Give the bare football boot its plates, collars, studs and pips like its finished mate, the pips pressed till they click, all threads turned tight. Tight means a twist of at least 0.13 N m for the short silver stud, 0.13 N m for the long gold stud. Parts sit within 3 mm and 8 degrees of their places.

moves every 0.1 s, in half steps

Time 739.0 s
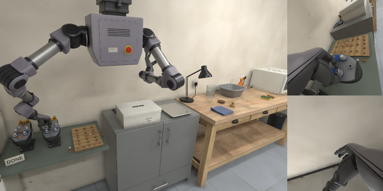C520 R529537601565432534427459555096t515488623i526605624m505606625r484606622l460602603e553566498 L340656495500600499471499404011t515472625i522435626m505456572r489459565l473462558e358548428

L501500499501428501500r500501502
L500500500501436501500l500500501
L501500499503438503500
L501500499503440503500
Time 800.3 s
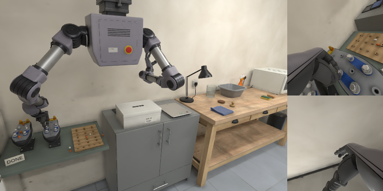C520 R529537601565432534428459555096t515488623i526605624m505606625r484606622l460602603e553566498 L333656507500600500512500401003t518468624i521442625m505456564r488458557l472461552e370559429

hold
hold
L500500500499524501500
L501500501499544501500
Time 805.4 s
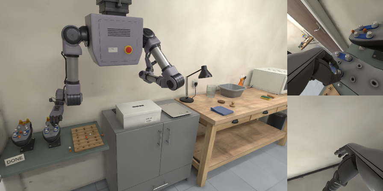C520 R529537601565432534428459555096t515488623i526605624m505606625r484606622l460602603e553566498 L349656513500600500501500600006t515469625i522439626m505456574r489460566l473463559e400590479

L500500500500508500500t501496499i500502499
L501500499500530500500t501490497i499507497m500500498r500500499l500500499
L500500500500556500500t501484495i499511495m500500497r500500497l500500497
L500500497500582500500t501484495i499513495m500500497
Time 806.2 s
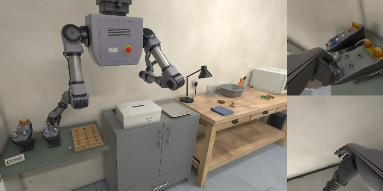C520 R529537601565432534428459555096t515488623i526605624m505606625r484606622l460602603e553566498 L348656513501600500584499555003t514466624i522441625m505456568r489460561l473463555e416587463

L496500499501612501500
L496500499501612501500m500500497r500499497l500499498
L497500500501610501500
L497500500501610501500t504486496m500500497l500499498
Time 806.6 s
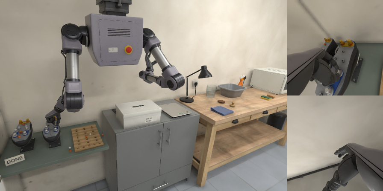C520 R529537601565432534427459555096t515488623i526605624m505606625r484606622l460602603e553566498 L348656513500600499597499476003t513466624i522441625m505456565r488459557l473461552e414579444

L497500500501610499500m500499498r500499499
L499500501501602499500
L497500503503596500500
L497500503503594500500
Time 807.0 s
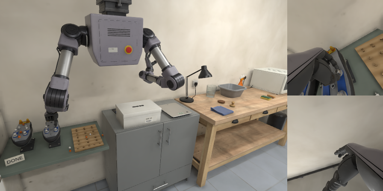C520 R529537601565432534427459555096t515488623i526605624m505606625r484606622l460602603e553566498 L347656513500600499554499416004t514466624i522441625m505455563r488458556l472461551e399572432

L497500503501592499500
L499500504499592499500
L500500503499598499500
L500500503500602497500
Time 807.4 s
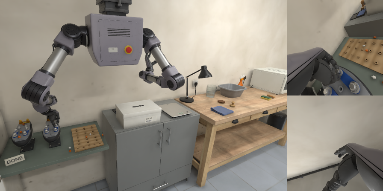C520 R529537601565432534427459555096t515488623i526605624m505606625r484606622l460602603e553566498 L347656514499600499498499400004t514466624i522441625m505455563r488458556l472461551e377565431

L501500504500606497500
L501498504500610497500
L503498503500612497500
L503500503500612497500
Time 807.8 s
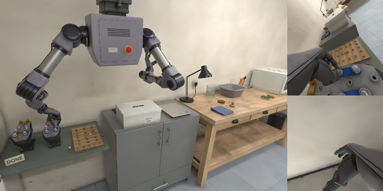C520 R528537601565432534428459555096t515488623i526605624m505606625r484606622l460602603e553566498 L348656514498600500421499438003t514466624i522441625m505455563r488458556l472461551e366568443

L504500501499612499500
L504500501497612497500
L504500501496612499500
L503500500497602500500
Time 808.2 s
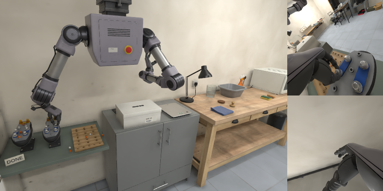C520 R528537601565432534428459555096t515488623i526605624m505606625r484606622l460602603e553566498 L348656514499600501401499515003t514466624i522441625m505455563r488458556l472461551e371580463

L503498500497566500500
L503498500496526499500
hold
hold
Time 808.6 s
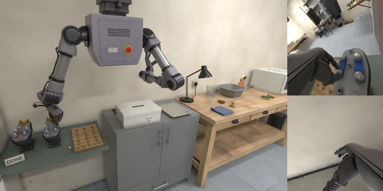C520 R528537601565432534428459555096t515488623i526605624m505606625r484606622l460602603e553566498 L348656514500600500410500543004t515466624i522441625m505455563r488458556l472461551e376584470

L501500501500500500500t502490497i499509497r500499500l500499500
L500500500500496500500t501496499i500503499
L500500500500486500500t500501500i500499500r500501500l500501500
L500500500500470500500r500501500l500501500
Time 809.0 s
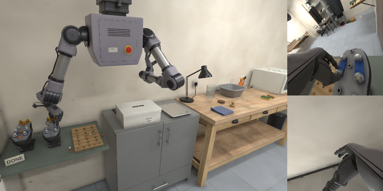C520 R529537601565432534427459555096t515488623i526605624m505606625r484606622l460602603e553566498 L348656514500600500407500537006t514468624i522439625m505455563r488458556l472461551e375583469

L500500500500440500500t500501500i500499500
L497500500500410500500t500501500i500499500
L496500499501398499500t500503500i500497500
L497500500503394500500i500498500
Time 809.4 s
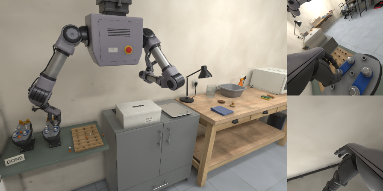C520 R529537601565432534427459555096t515488623i526605624m505606625r484606622l460602603e553566498 L348656514500600499403499474009t514470624i522437625m505455563r488458556l472461551e368576456

L497498500503392500500
L499498499503394500500t501502500m500501504r500501504l500501503
L497500497503396500500i500499501m500500506r500501505l500501505
L499500499503394500500m500500506r500502506
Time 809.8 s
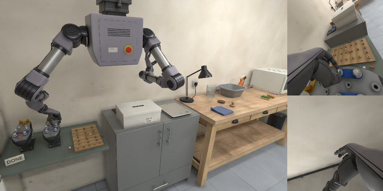C520 R529537601565432534427459555096t515488623i526605624m505606625r484606622l460602603e553566498 L347656514500600499450499413012t515472624i522436626m505456568r489459560l473462555e367565438

L500500497503398500500i500499500m500500506r500501505l500501505
L500500497501404501500i500499500m500501505r500500504
L500500497501406501500m500501504
L500498500503406503500r500500502l500500501
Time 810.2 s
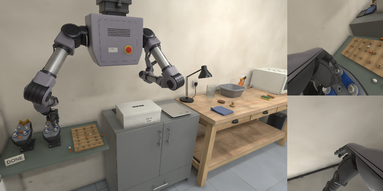C520 R529537601565432534428459555096t515488623i526605624m505606625r484606622l460602603e553566498 L347656513501600499518499402012t515472624i522435626m505457574r489460565l473463559e382566430

L501498499501408501500r500500501
L503500497500410503500
L501502499500408503500
L503502500500402503500
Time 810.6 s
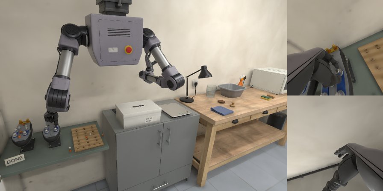C520 R529537601565432534428459555096t515488623i526605624m505606625r484606622l460602603e553566498 L347656513501600500576499435012t515472624i522435626m505457574r489460566l473463559e403573433

L503500500500394503500
L503498500500394503500
L501500499499396501500
L500500500499394501500
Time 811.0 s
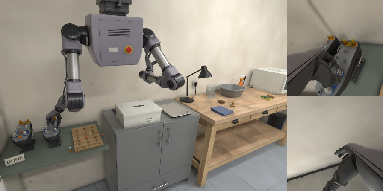C520 R529537601565432534428459555096t515488623i526605624m505606625r484606622l460602603e553566498 L348656513501600501600499506012t515472624i522435626m505457574r489460566l473463559e416581447

L503500500499394501500
L504498501497394500500
L503498503497394500500
L501498504497392500500
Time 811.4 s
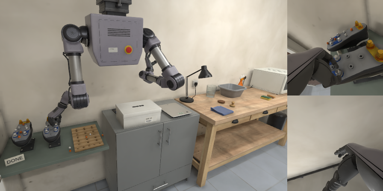C520 R529537601565432534427459555096t515488623i526605624m505606625r484606622l460602603e553566498 L348656513500600501568499574012t515472624i522435626m505457574r489460566l473463559e414588465

L503500503497392500500
L503498503499392499500
L501498501497408497500
L500498500497448497500
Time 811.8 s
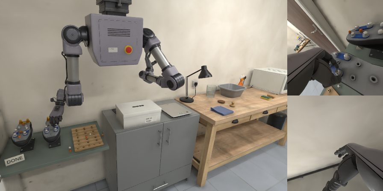C520 R528537601565432534427459555096t515488623i526605624m505606625r484606622l460602603e553566498 L349656513500600501504499600012t515472624i522435626m505457574r489460566l473463559e402590478

L500498500499482499500
L500498500499496499500
hold
L500500500
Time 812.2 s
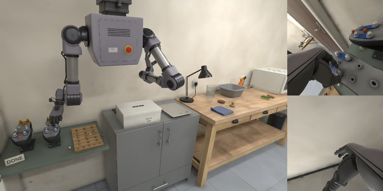C520 R529537601565432534427459555096t515488623i526605624m505606625r484606622l460602603e553566498 L349656513500600500501500600012t515472624i522435626m505457574r489460566l473463559e400590479

hold
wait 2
Lt500497500i500503500
Lt500495500i500505500
L500500500500502500500t500495500i500506500
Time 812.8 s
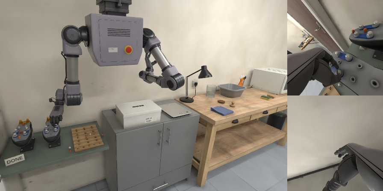C520 R529537601565432534428459555096t515488623i526605624m505606625r484606622l460602603e553566498 L349656513500600500501500600007t515469625i522439626m505457574r489460566l473463559e400590479

Lt500495500i500506500
Lt500499500i500502500
L501500499500506500500t500494498i499506498m500500499r500500499
L501500499500530500500t501489496i499511495m500500497r500500497l500500498
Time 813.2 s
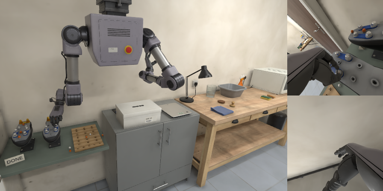C520 R528537601565432534428459555096t515488623i526605624m505606625r484606622l460602603e553566498 L349656513500600500506500600005t515468625i521441626m505457573r489460565l473463559e401590479

L500502500500556500500t502485495i499514494
L499502499501582501500m500500497r500500497l500500497
L499500499501600501500t502486496m500500497r500500497
L499500499500610500500m500500497l500500498
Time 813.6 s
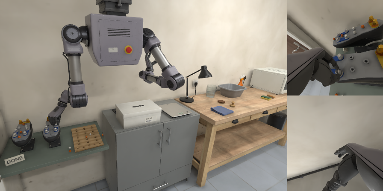C520 R529537601565432534428459555096t515488623i526605624m505606625r484606622l460602603e553566498 L348656513501600500564499577003t514467624i521441625m505457569r489460561l473463556e411589471

L499500499500612500500i499514495m500500497r500500497l500500498
L499500499501610501500
L499500499501610501500m500500497r500499497l500499498
L497500500501610501500
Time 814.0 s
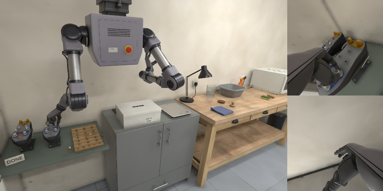C520 R529537601565432534428459555096t515488623i526605624m505606625r484606622l460602603e553566498 L348656513501600499600499507003t514466624i521441625m505457566r488459558l473462554e417584453

L497500500503612500500m500500497r500499498l500499498
L499500501503612500500
L499500501503610500500
L499500501501604499500t504486496m500499499r500499499l500499499
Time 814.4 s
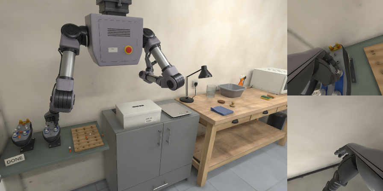C520 R529537601565432534427459555096t515488623i526605624m505606625r484606622l460602603e553566498 L347656513500600499574499432003t513466624i521442625m505457564r488459557l473461552e407575436

L499500501500598500500
L500500503500592500500
L500500503501592499500
L499500501501594499500
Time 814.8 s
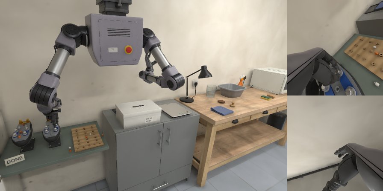C520 R529537601565432534428459555096t515488623i526605624m505606625r484606622l460602603e553566498 L347656514499600499515500401003t514467624i521442625m505456563r488458556l472460551e388568430

L500500503500596497500
L500500503499602499500
L501500501500606497500
L503500503500612497500
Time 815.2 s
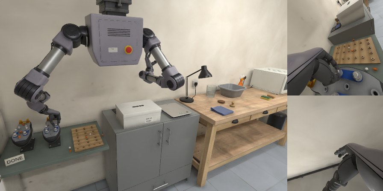C520 R528537601565432534428459555096t515488623i526605624m505606625r484606622l460602603e553566498 L347656514499600500444499417003t514467624i521442625m505456563r488458556l472460551e369564436

L503500503500610497500
L503500503499612499500
L503500500499612499500
L503500500499612499500
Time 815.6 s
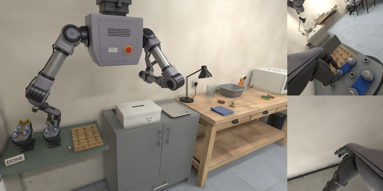C520 R529537601565432534428459555096t515488623i526605624m505606625r484606622l460602603e553566497 L348656514499600501401499485003t514467624i521442625m505456563r488458556l472460551e367574453

L503500500497612500500
L503500500497604500500
L501500501497566500500
L501500501497526500500
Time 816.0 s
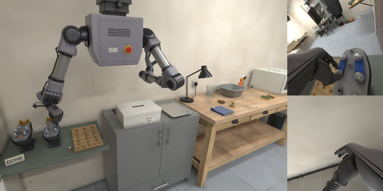C520 R529537601565432534428459555096t515488623i526605624m505606625r484606622l460602603e553566498 L349656514500600501409499542003t515467624i521442625m505456563r488458556l472460551e375583469

L500500500
hold
Lt503490497i499511496r500499500
Lt501496499i500504499r500499500
L500500500500496500500t500501500i500499500r500501500
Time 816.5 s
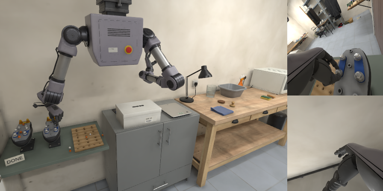C520 R529537601565432534428459555096t515488623i526605624m505606625r484606622l460602603e553566498 L349656514500600500410500543004t515467624i521441626m505456563r488457556l472460551e376584470

L499500501500486500500r500501500
L499500501500470500500t500501500i500499500
L499500501500440500500
L497500500500412500500t500503500i500498500
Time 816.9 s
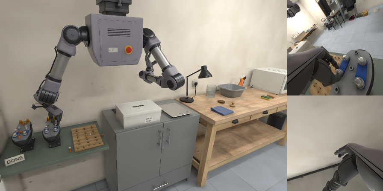C520 R529537601565432534427459555096t515488623i526605624m505606625r484606622l460602603e553566498 L348656515499600499401499512007t514469624i522439626m505456563r488458556l472460551e372581465

L496500499501396499500t500504500i500495500m500501503r500501503l500501502
L497500500503394500500i501495499m500500506r500501505l500501504
L497500500503394500500m500500506r500500506l500501505
L499500499503394500500t501500500i500499500m500500506r500501506l500501505
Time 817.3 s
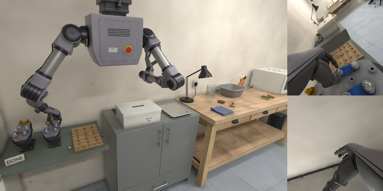C520 R529537601565432534427459555096t515488623i526605624m505606625r484606622l460602603e553566498 L347656515499600499420499439012t514472624i522434625m505456569r488459562l473462556e366571447

L497500497503392500500m500500505r500501505l500501504
L499500496503396500500m500500504
L500500497503398500500i500501500
L501500499501402501500r500500501
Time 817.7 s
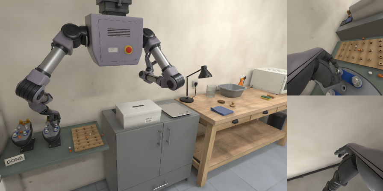C520 R529537601565432534428459555096t515488623i526605624m505606625r484606622l460602603e553566498 L347656514501600499484499401012t515472624i522435626m505456574r489460565l473463559e372564433

L501498499501404501500
L501498499503406503500
L501500499501410501500
L503502497500408503500
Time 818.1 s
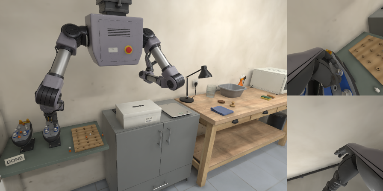C520 R529537601565432534428459555096t515488623i526605624m505606625r484606622l460602603e553566498 L347656513502600500550499413012t515472624i522435625m505456574r489460566l473463559e393570431

L501500499500406503500
L504500499500402503500
L501500499500396503500
L503500500499396501500
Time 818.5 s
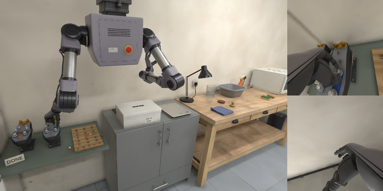C520 R529537601565432534428459555096t515488623i526605624m505606625r484606622l460602603e553566498 L347656513501600501595499469012t515472624i522435625m505456574r489460566l473463559e411577439

L501500499499396501500
L503500500497394503500
L503500500497392503500
L503498503497392500500
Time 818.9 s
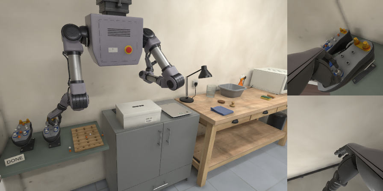C520 R529537601565432534428459555096t515488623i526605624m505606625r484606622l460602603e553566498 L348656513500600501590499543012t515472624i522435625m505456574r489460566l473463559e417585457

L503498500499396499500
L503498503497394500500
L503500503497396500500
L503500503499396499500
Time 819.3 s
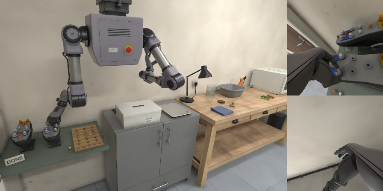C520 R529537601565432534427459555096t515488623i526605624m505606625r484606622l460602603e553566498 L349656513500600502544499590012t515472624i522435625m505456574r489460566l473463559e409590473

L501498501497406497500
L501496501497446497500
hold
hold
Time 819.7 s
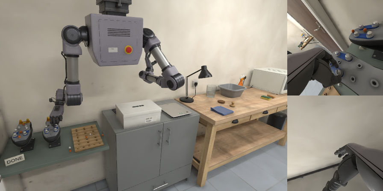C520 R529537601565432534427459555096t515488623i526605624m505606625r484606622l460602603e553566498 L349656513500600501501499600012t515472624i522435625m505456574r489460566l473463559e401590479

hold
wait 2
Lt500498500i500502500
Lt500495500i500505500
hold
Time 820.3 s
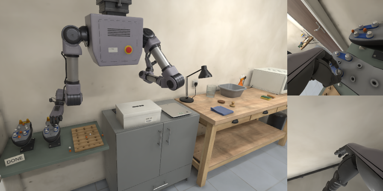C520 R529537601565432534428459555096t515488623i526605624m505606625r484606622l460602603e553566498 L349656513500600500501500600009t515470624i522437626m505456574r489460566l473463559e400590479

Lt500495500i500505500
L499500499500502500500t500501500i500505500
L499500499500508500500t500497499i500503499
L500502500500530500500t501491497i500508497m500500498r500500498l500500499
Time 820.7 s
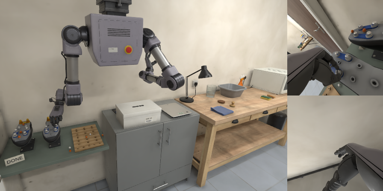C520 R529537601565432534428459555096t515488623i526605624m505606625r484606622l460602603e553566498 L349656513500600500504500600006t515469625i522441626m505456574r489460566l473463559e401590479

L500502500500556500500t501484495i499511495m500500497r500500497l500500497
L499500499500582500500i499513495m500500497r500500497
L497500497500602500500t502486496i499513495m500500497r500500497l500500498
L497500497500608503500m500500497r500500497l500500498
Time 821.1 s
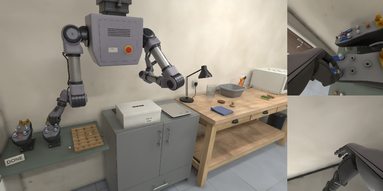C520 R529537601565432534428459555096t515488623i526605624m505606625r484606622l460602603e553566498 L348656513501600500556499583003t513466624i521441625m505456570r489460563l473463556e411589471

L497500497500610503500t504487496m500500497r500500497l500500498
L497500497501612501500t504486496m500500497r500500497l500500498
L496500499501612501500
L497500500501610501500m500500497r500499497l500499498
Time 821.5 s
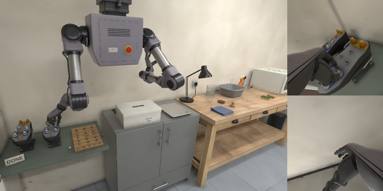C520 R529537601565432534428459555096t515488623i526605624m505606625r484606622l460602603e553566498 L348656513500600499599500517003t514467624i521442625m505456566r489460559l473463554e417584453

L497500500501612499500
L497500500501610499500
L496500501503610500500m500499498r500499499l500499499
L497500503503602500500
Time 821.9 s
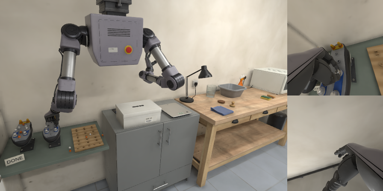C520 R529537601565432534427459555096t515488623i526605624m505606625r484606622l460602603e553566498 L347656513500600499580499439003t514467624i521442625m505456564r488459556l473461552e407575436

L497500503501596499500
L497500503501592499500r500499499l500499499
L499500501501590499500
L499500501500592497500
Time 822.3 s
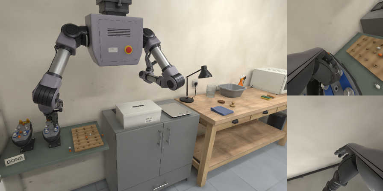C520 R529537601565432534427459555096t515488623i526605624m505606625r484606622l460602603e553566498 L347656514499600499523500403003t514467624i521442625m505455563r488457555l472460551e388568430

L500500503499596499500
L500500503500600497500
L501500504500606497500
L501500504500608497500
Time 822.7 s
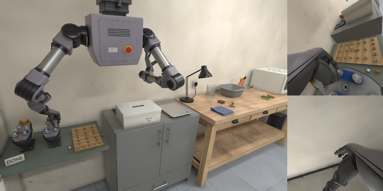C520 R528537601565432534428459555096t515488623i526605624m505606625r484606622l460602603e553566498 L347656514498600500453499412003t515466624i521441625m505455563r488457555l472460551e369565436

L503500503500612497500
L503500503500612497500
L503500503497610497500
L504500501496612499500
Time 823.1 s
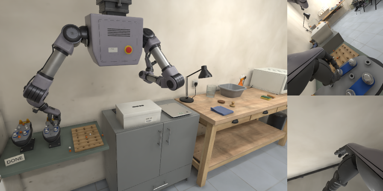C520 R528537601565432534428459555096t515488623i526605624m505606625r484606622l460602603e553566497 L348656514499600501403499475003t515466624i521441625m505455563r488457555l472460551e367574453

L503500500497612500500
L503500500499604499500
L503498500496566499500
hold
